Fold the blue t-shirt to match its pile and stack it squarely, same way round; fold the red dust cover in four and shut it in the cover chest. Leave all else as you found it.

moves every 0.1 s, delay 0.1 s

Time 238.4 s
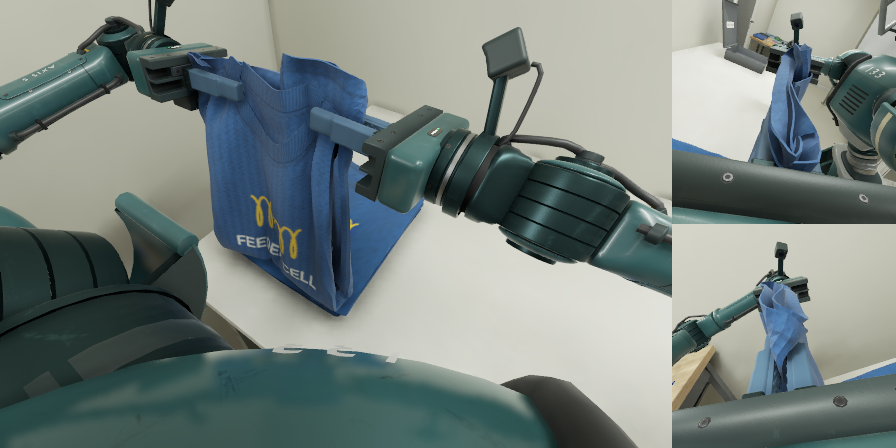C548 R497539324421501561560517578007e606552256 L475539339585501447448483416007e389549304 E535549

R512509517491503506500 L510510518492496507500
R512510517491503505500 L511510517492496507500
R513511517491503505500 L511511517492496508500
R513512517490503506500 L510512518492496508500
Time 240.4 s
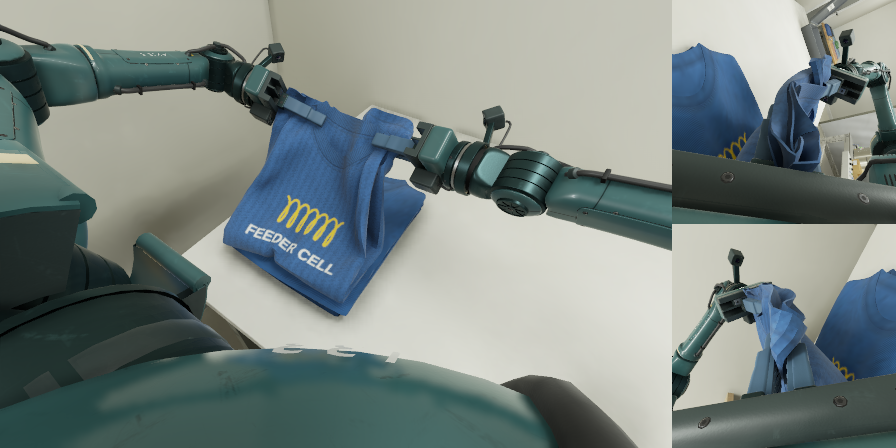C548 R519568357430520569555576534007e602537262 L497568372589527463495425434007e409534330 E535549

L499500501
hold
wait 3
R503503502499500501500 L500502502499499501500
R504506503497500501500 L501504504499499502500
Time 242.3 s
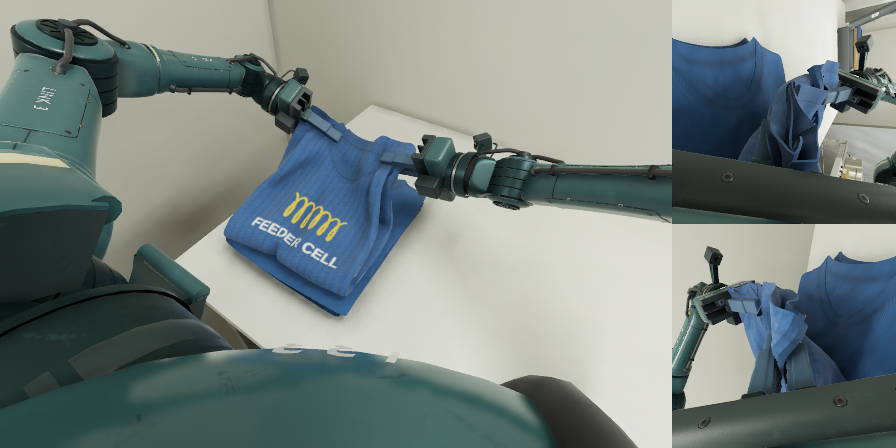C548 R525584367429531564547587511007e587528272 L503584382583542462518417447007e426535340 E535549

R507517507492501503500e493513504 L504515508496498507500
R506517506491501502500e492511504 L504515508496498506500
R506516505491501502500e492512505 L503514507495499506500
R506516505492501502500 L503514507495499507500
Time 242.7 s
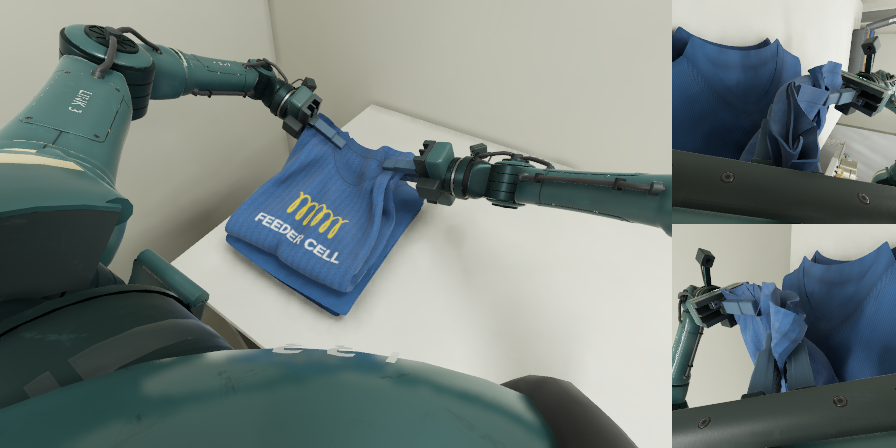C548 R527592371429535560543590498007e582536275 L506592386579547460527415454007e437539344 E535549

R506517505492501502500 L503514506495499506500
R505516504492501502500 L502513506495499505500
R505514503493501502500e496517501 L501512505496499505500
R504512503494500502500e496517499 L501510504496499504500
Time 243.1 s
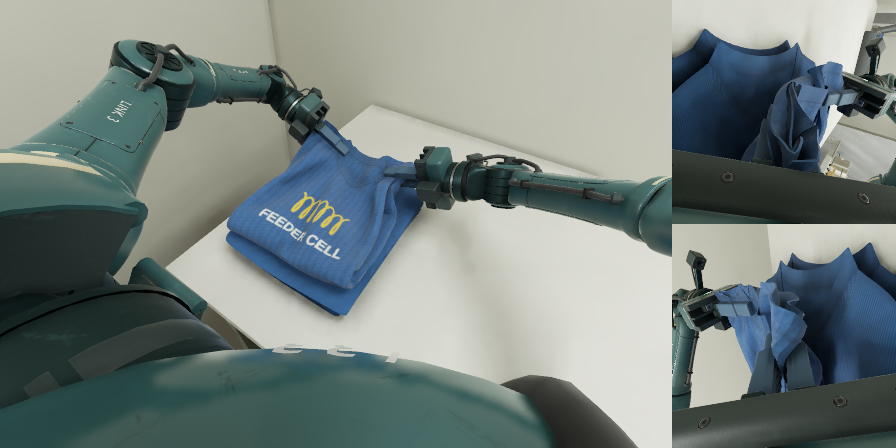C548 R529597373428538558540591489007e578539277 L507597388575550457533415460007e444542345 E535549

R505509502495500501500e495511500 L501507503497500503500
R503507500e498506500 L500505502498500502500
hold
R502502499499501500500 L499500501500499501500
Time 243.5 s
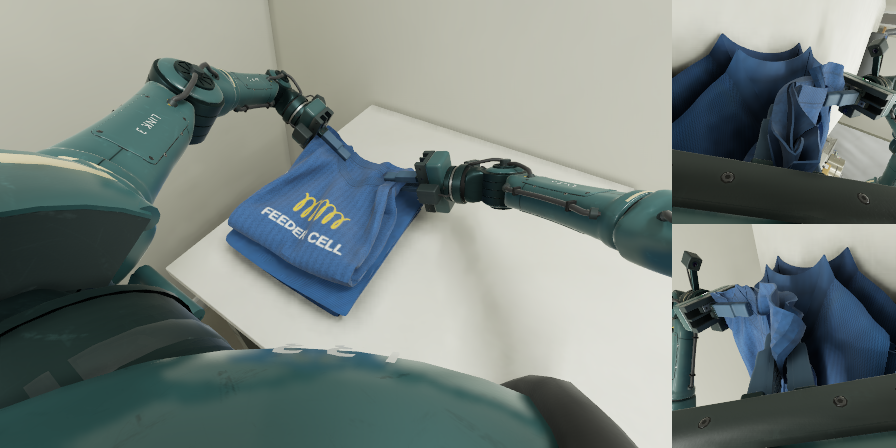C549 R529601374427540555538591484007e576545277 L508601389573551454537414464007e451547346 E535549

hold
L499500501
hold
hold
R503501498499500500500 L499500499500500501500
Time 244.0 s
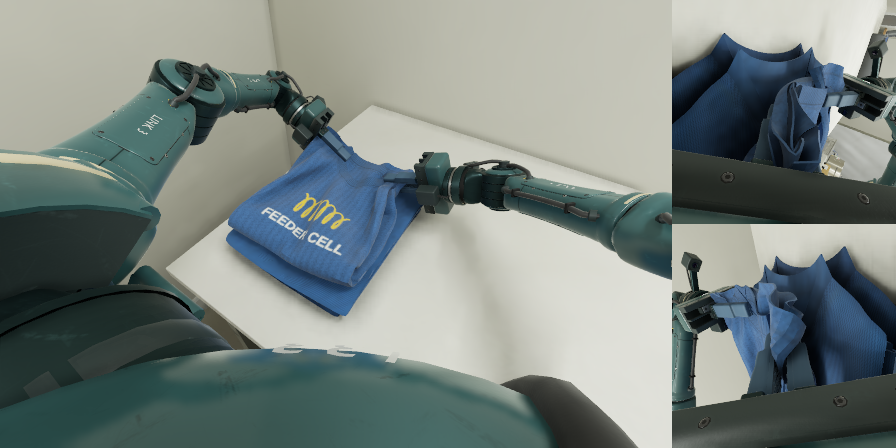C548 R529601374427540556537591483007e576545277 L508601389573551455538414464007e451547346 E535549

R504502497498500500500 L500501498499500501500
R505502495498500500500e508499497 L501501497498500501500
R505502494498500500500e510500497 L501501496498500502500
R505502495498500500500 L501501496
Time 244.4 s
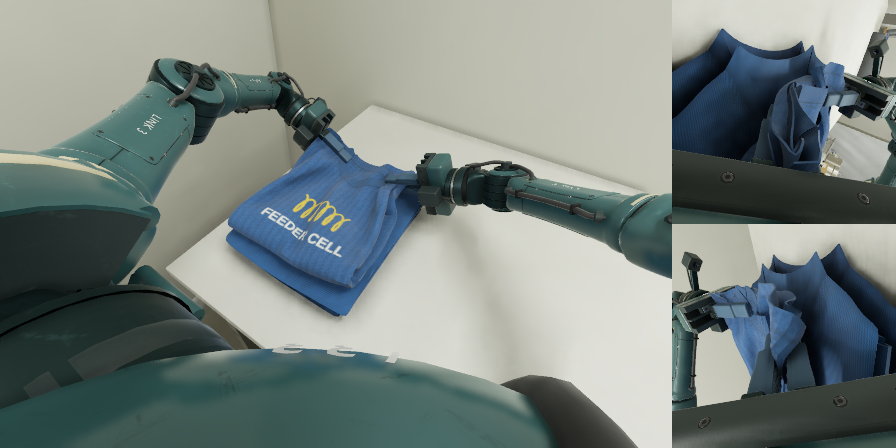C548 R530601372427540555537591482007e578545276 L508601388572551453538414466007e451547346 E535549

R504502496498500500500 L501501497
R503502497
L499500500
hold
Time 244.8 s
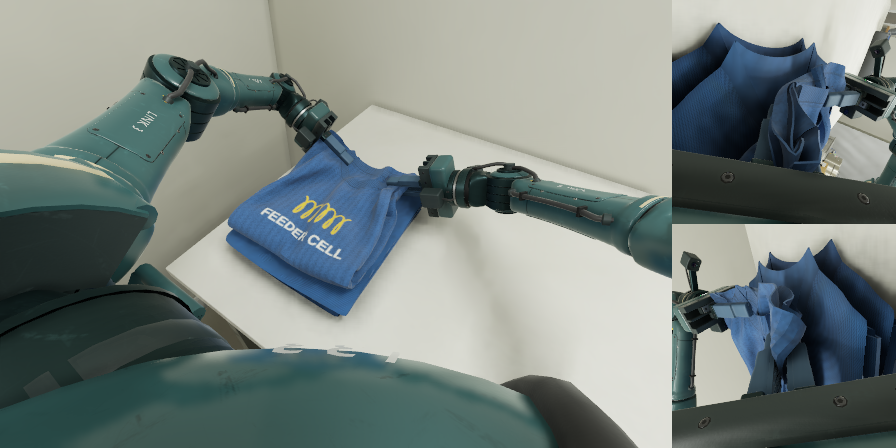C548 R530602371426541554536591481007e579545276 L509602386572551453539414466007e450546346 E535549

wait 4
R503501499499500500525 L498500500499499501525
L498499500
L499499500500500500500
hold
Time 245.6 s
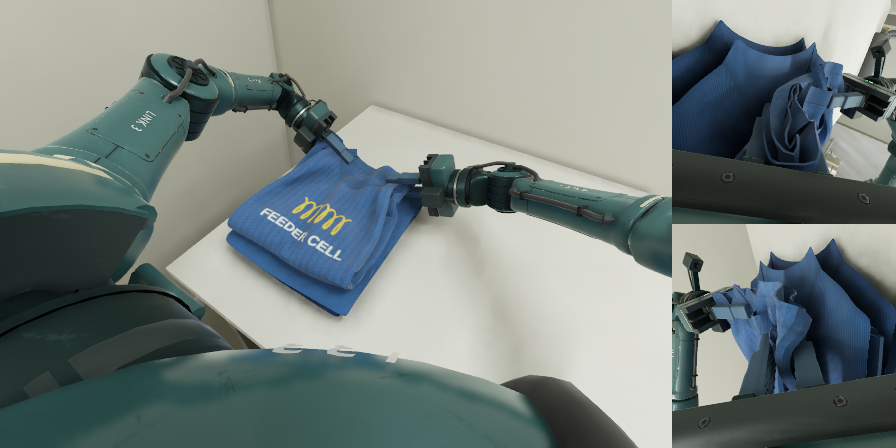C548 R531601372426540554535592481025e580545276 L509601387572551453540414467025e449545346 E535549

hold
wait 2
R503505498 L500502501
R503504498 L500501501
hold
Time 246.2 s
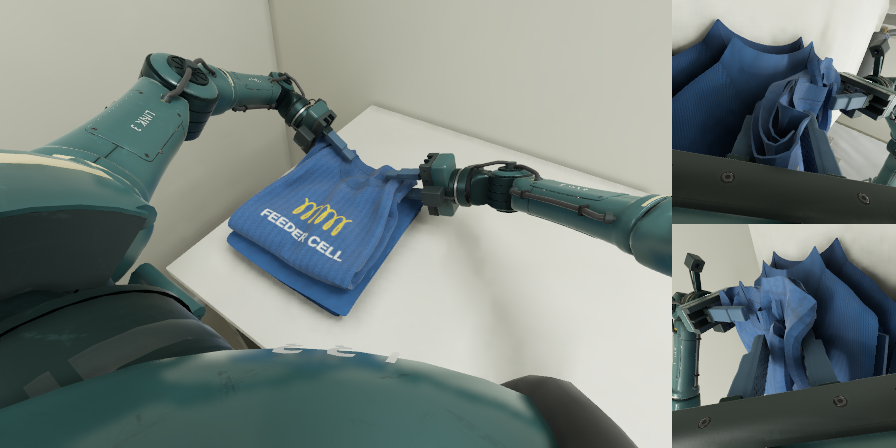C548 R531600372426540554535592481030e580545276 L509601387572551453540414467031e449545346 E535549

R503503497 L499500501
R504502497 L499499501
R504502497 L498498501
R505502497 L498498501500499501500
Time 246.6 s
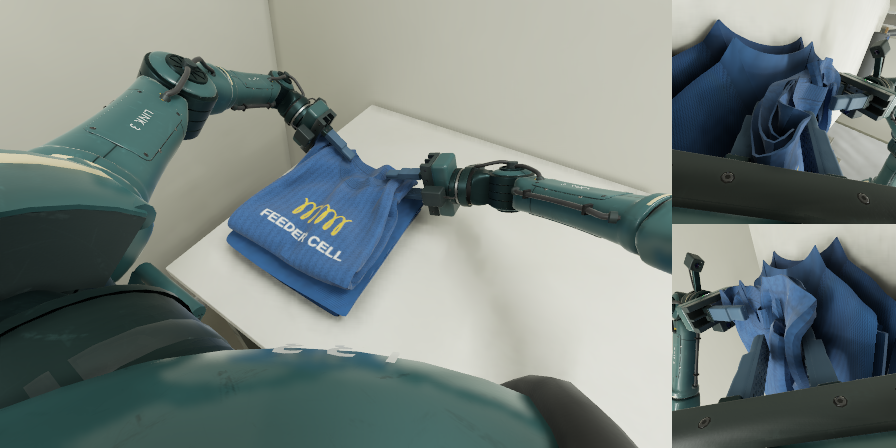C548 R531600371426540554535592481031e580544275 L508601387572551453540414467031e449545346 E535549

R505501496499500498500 L498498501500498501500
R506501496 L497498502501497501500
R508501495 L494499503501496501500
R510501494499500499500 L492499505501496501500
